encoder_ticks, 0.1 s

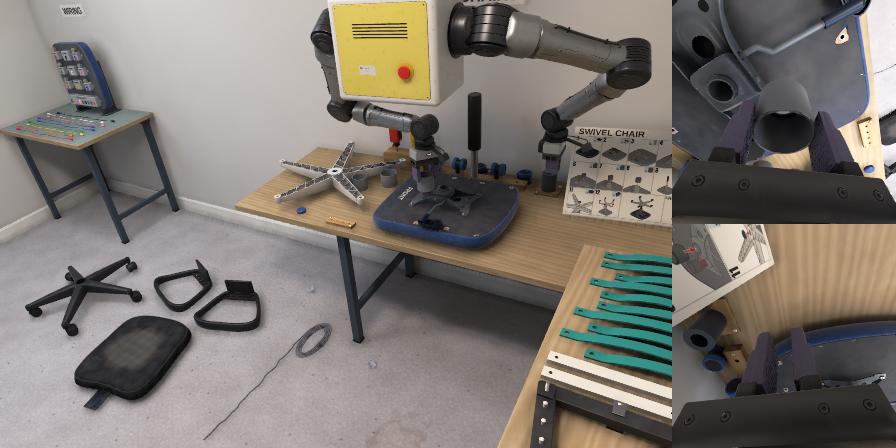R joints 59 54 -110 97 60 -51 -33, 396 -331 817, -1 0 -100, -100 -2 1, 18. L joints 34 25 -98 115 35 -86 -32, 200 39 826, -8 0 -100, -79 61 6, 55. Torso joints 485. Base. Camera -1225 -672 1640, 67 53 -52, 55 -82 -14
2725,2660,797,3155,2736,1469,1668,18,2433,2329,934,3354,2446,1075,1684,55,485,0,0,2048

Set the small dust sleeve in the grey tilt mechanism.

2724,2659,797,3155,2736,1470,1670,18,2461,2296,912,3317,2423,1089,1621,50,485,0,0,2048
